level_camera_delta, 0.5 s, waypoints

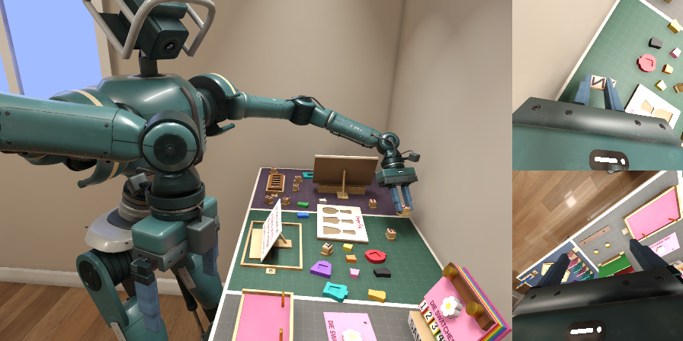R -96 313 382, 0 100 0, 46 0 89, 110. L 451 470 955, 14 80 -59, -98 0 -22, 24. Base. Camera 1364, 0 34 94, 100 0 0

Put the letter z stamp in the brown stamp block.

R500500500 L411446572499546502490 B500500500
